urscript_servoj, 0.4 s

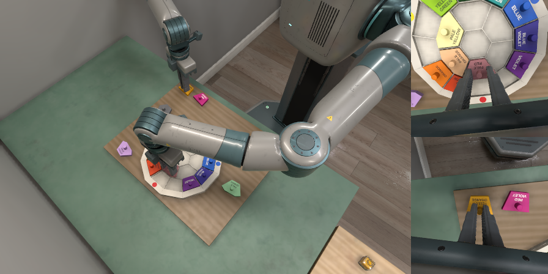R joints 81 51 -92 127 -100 86 -100, 472 -232 33, 0 0 -100, 5 100 0, 11. L joints 82 10 -86 67 82 -89 -111, 712 21 39, 0 0 -100, -22 97 0, 29. Torso joints 655. Base. Camera 796 368 808, -28 -41 -87, -80 61 -3
servoj([1.4081, 0.8857, -1.6069, 2.2240, -1.7516, 1.5076, -1.7454]) # right
rq_move(234) # right
servoj([1.4284, 0.1796, -1.5042, 1.1611, 1.4269, -1.5484, -1.9381]) # left
rq_move(197) # left
set_torso([0.655])
set_base([0.000, 0.000, 0.0000])

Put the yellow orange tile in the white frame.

servoj([1.4751, 0.8656, -1.5703, 2.2071, -1.6618, 1.5507, -1.6708]) # right
rq_move(254) # right
servoj([1.4625, 0.2110, -1.4930, 1.2424, 1.4543, -1.5855, -1.8030]) # left
set_base([0.000, 0.000, 0.0001])
